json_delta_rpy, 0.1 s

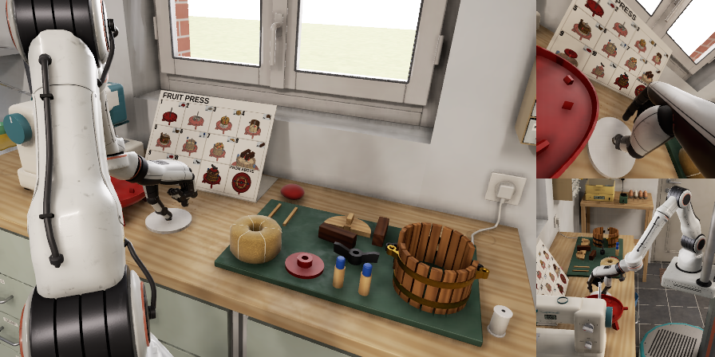R 470 477 35, 25 3 -97, 96 10 25, 22, tips 22 36 176, 22 96 178, 8 62 106, -14 57 94, -30 55 84. Base. Camera -47 -375 582, 65 63 -42, 71 -71 3

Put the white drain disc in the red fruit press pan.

{"arm": {"position": {"x": -10.5, "y": -7.4, "z": 0.2}, "rotation": {"roll": 0.0, "pitch": -0.1, "yaw": -1.0}, "grip": 0.19}}
